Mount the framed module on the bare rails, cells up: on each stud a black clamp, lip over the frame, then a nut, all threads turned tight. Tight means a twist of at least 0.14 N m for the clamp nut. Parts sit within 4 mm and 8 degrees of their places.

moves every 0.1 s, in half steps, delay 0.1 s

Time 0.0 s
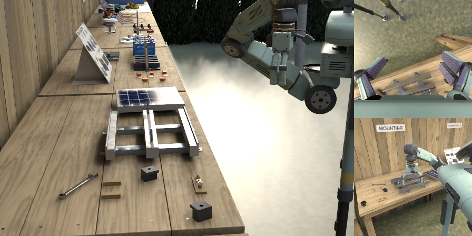C518 R575586616500600500468500405120e550569691

hold
R500494500
R500482500e500482500
R500466500e500464500
R500452500e500454500
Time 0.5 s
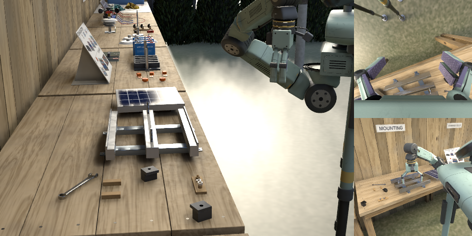C518 R575583616500600500468500405120e550567691

R500446500e502452499
R500450500e502454499
R500458500e500458500
R500464500e498460501
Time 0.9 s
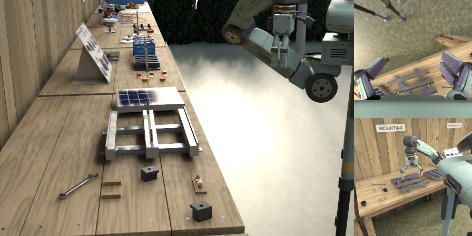C518 R575573616500600500468500405120e551557691

R500474500e495464503
hold
R500498500
hold
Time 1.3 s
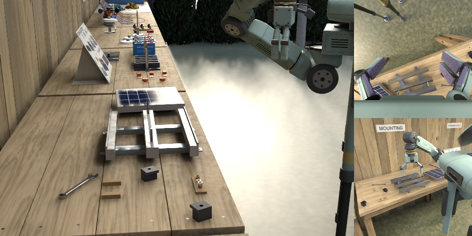C518 R575568616500600500468500405120e550550691

hold
hold
hold
B502497502
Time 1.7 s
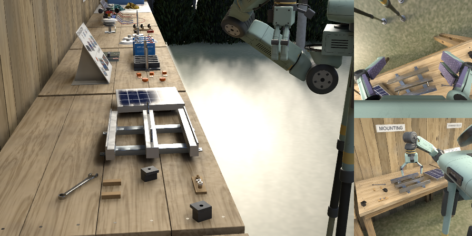C518 R575568616500600500468500405120e550550691

B506493504
B510489507
B513485510
B517480514
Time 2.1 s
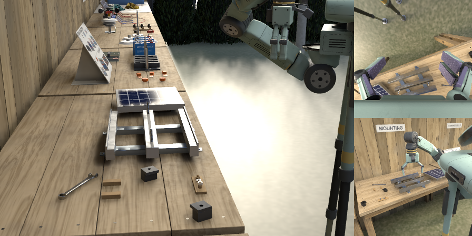C518 R574568618500600500469500405120e549550693

B521476516
B524472519
B527469520
B530466522
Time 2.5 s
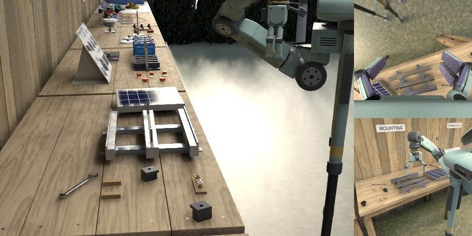C518 R571568626500600500474500404120e543550699

B532463524
B533462526
B535460527
B537459528
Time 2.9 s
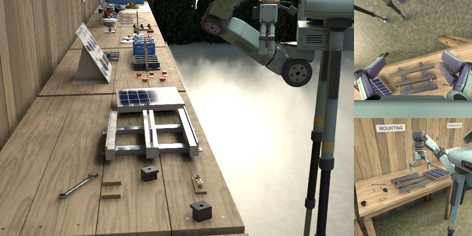C518 R567568638500600500481500402120e533550708

B539457529
B539457529
B539456530
B537457529
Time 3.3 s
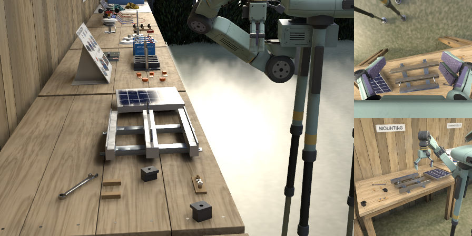C518 R559568651500600500490500401120e520550718

B537458528
B536460527
B535460527
B532463525
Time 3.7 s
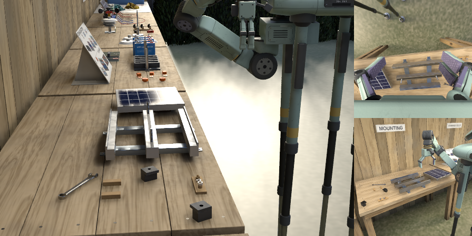C518 R552568663500600500498500400120e507550726

B530466523
B528468521
B525472519
B521476516
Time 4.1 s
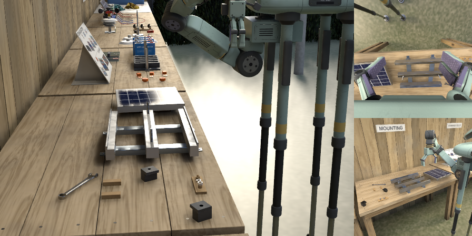C518 R545568672500600500505500400120e495550732

B518479514
B514483511
B511487509
B507491506
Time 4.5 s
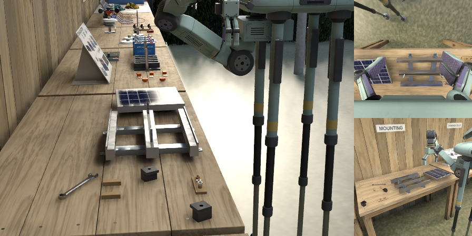C518 R540568678500600500509500400120e488550736

B503496503
hold
hold
hold
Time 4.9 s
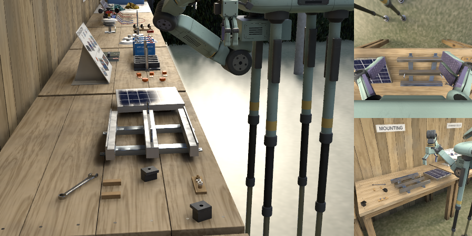C518 R540568678500600500509500400120e486550737

hold
E494501
E473504
E443508
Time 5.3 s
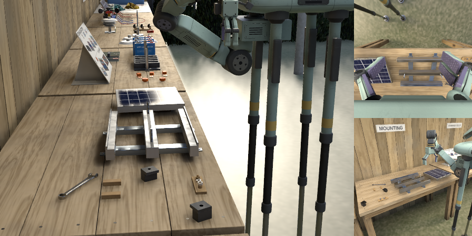C518 R540568678500600500509500400120e486550736

E417511
E409513
E424511
hold
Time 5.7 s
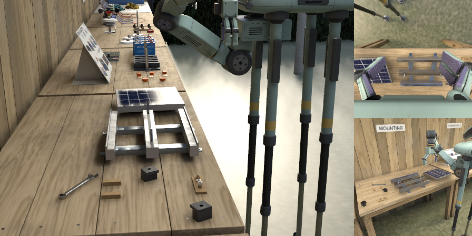C518 R540568678500600500509500400120e486550736

hold
hold
hold
hold
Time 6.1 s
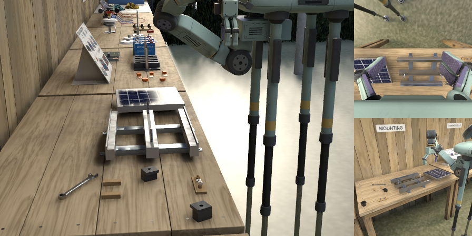C518 R540568678500600500509500400120e486550736

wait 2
R493504502502504499460
R484508506503508497460
R468514511505518495460
R455520515510526492460
R438530526514534487460
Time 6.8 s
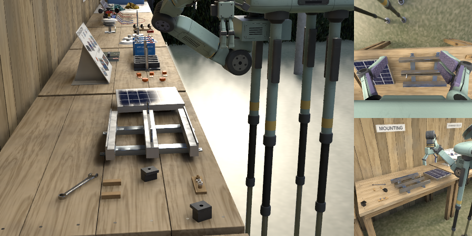C518 R537570679502600502503502400110e484552739

R425536535517542484460
R412540546517550482460
R405542557518558480460
R405544565516560477467
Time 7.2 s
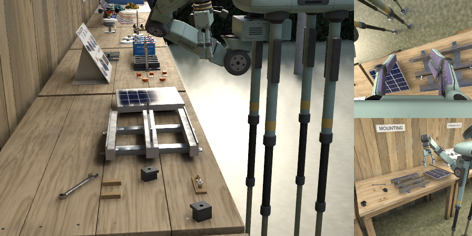C518 R524576685513599510478513403079e477559752

R410544570516558477500e491528624
R413544575514560477500e509516634
R420540579512560476500e516524626
R426538582510560476500e519540620
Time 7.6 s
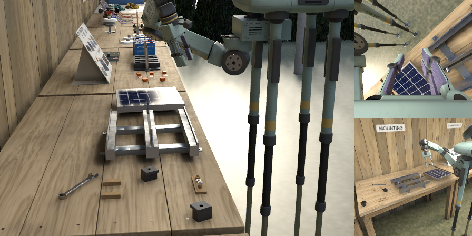C518 R502587702538592509439532428041e475567778

R428538587508558475500e539520623
R433540592506558475500e552514620
R439538596506560475500
R442538599504560474500
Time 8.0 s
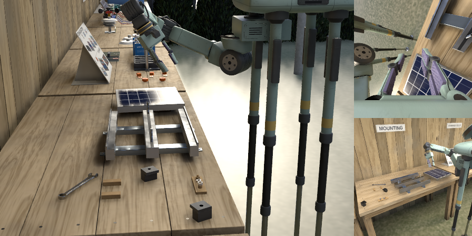C518 R486595721556583494422550461042e482573805

R447536602504560476500
R455536606504560476500
R460536610502560476500e585536589
R467536607498558475500e591532581
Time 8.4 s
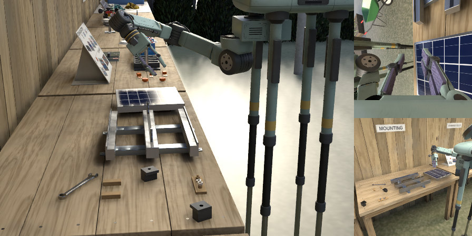C518 R475603743562572468424565499042e496583827

R472538612498560475500
R479538614498560477500
R485538618496562476500
R491538617494560476500
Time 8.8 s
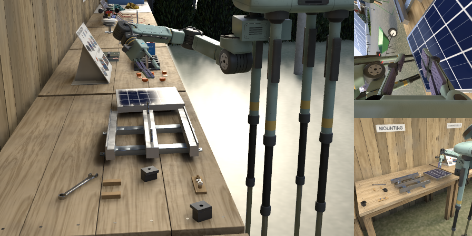C518 R469611767554560440444578528042e516591842

R498536615493558478500e604528539
R505534604495554480500e602518528
R509532595494548482500
R510526577494540484500
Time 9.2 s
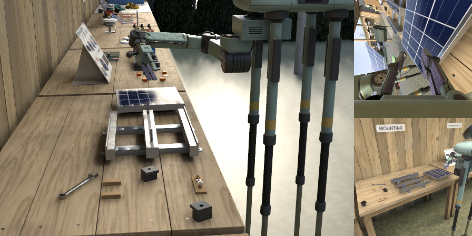C518 R469619791531548418474587541042e539597851

R510518560495532488500
R509514539498520493500
R505508522499510496500
R501504511500504498500
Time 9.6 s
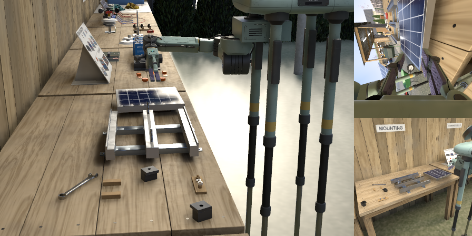C518 R471623804514542411492591542042e552601852

hold
R500500500500500500500
hold
hold
R500506498498500500500
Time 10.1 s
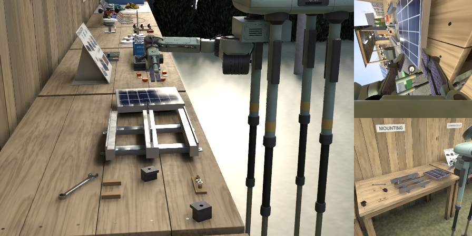C518 R471624806513542410494591542042e553601852

R500516494492500498500
R499530489486500499500
R500542485480498497500
R501548482478498497500
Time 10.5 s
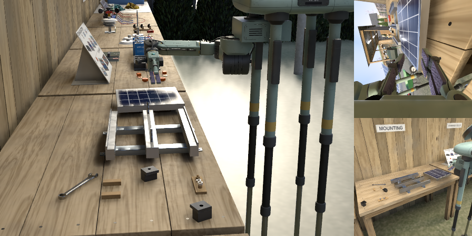C518 R471627805513537408495593537042e553606852

R501550473478500497500
R502538468484500498500
R505524464488500497500
R508512461494500499500
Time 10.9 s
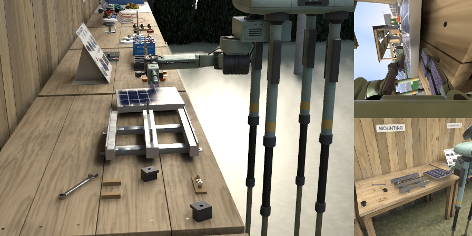C518 R471637799515522404497597522042e552618851

R506506460
R505502464498500500500
R506502467498500500460
R504498474496500499500
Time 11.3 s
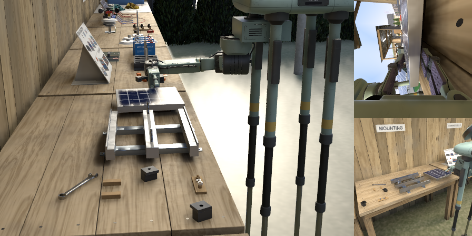C518 R472639791515519403497598519042e553621850

R502494484494500500500e500502500
R501488494490500499500
R500484500488500497500
R500488502490500498500
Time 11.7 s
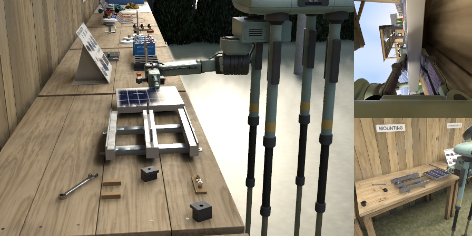C518 R473638787515514402498599514028e554623850

R500492500494500499500
R500496500
hold
hold
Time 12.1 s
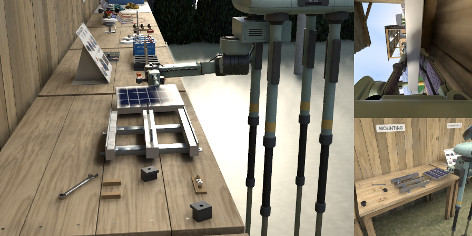C518 R473636787515509402499600509025e554624849

R500496500
R500492500
R500484500
R500470500
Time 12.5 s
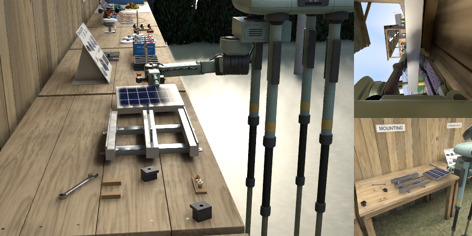C518 R473635787515510402499599510025e554624850

R500456502
R501442502
R502430500487500503500
R502426500484500504500
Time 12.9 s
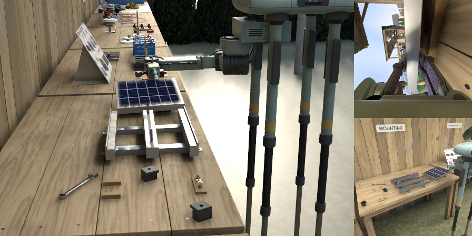C518 R473628787515513402500599514025e554618851

R500426500
R500436500
R500450500e500482502
R500466500e498486501
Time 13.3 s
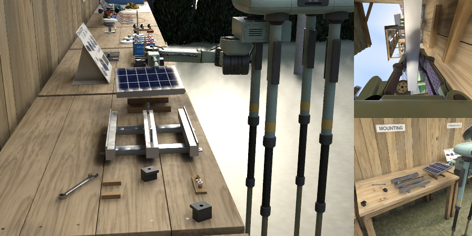C518 R473613787515511402499599511025e554613852

R500476500e500500500
Re498510500
hold
hold
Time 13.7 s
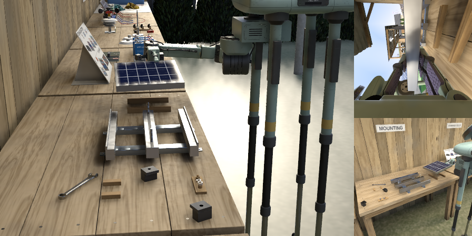C518 R473609787515511402499599511025e554609852

R500494500489500501500
hold
R500496500489500503500
B500503500
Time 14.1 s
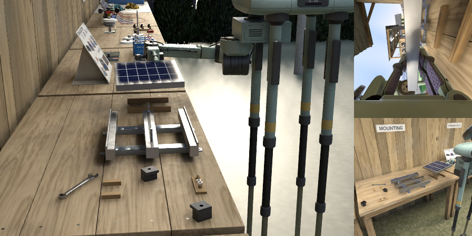C518 R473609787515510402499600510025e554610852

R502496500489500501500 B500507500
B500511500
B500516500
B500520500
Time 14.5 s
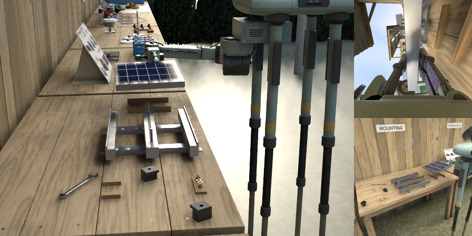C518 R473609785515509402499600509025e554610849

B500524500
B500528500
B500533500
B500536501
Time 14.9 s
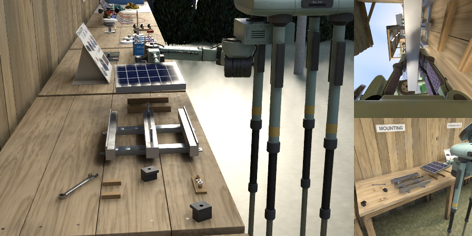C518 R474609775515509402499600509025e555610840

B500537501
B500539500
B500542500
B500543500
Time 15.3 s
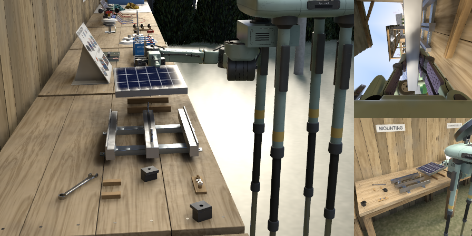C518 R475609759516509402499600509025e556610824

B500544500
B500544500
B500543501
B501543501
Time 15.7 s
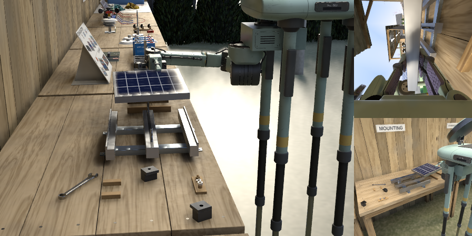C518 R477609740516509402499600509025e558610805

B501542500
B500541500
B500538500
B500535500
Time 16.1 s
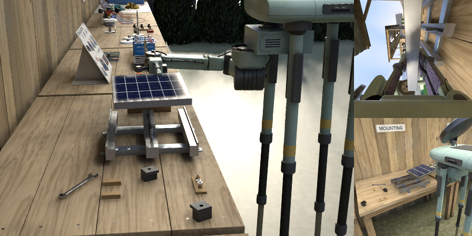C518 R478609721516509402499600509025e559610787

B500532500
B500529501
B500525501
B500521500
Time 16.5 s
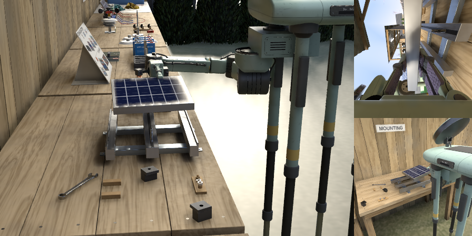C518 R480609707516509402499600509025e560610772

B500517500
B500512500
B500508500
hold
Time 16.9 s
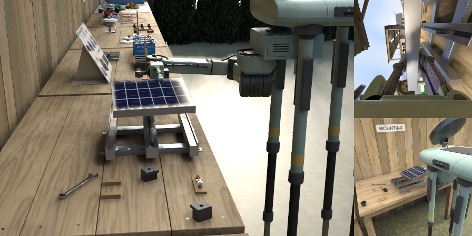C518 R481609700516509402499600509025e561610765

hold
hold
R501500494
R502506486491502502500
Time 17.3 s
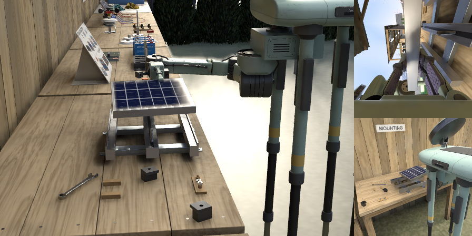C518 R481609699516509402499600509025e561610764

R505512474
R505518464491502502500e509508498
R505526456491504504500e507510498
R506530454491504504500e509526496
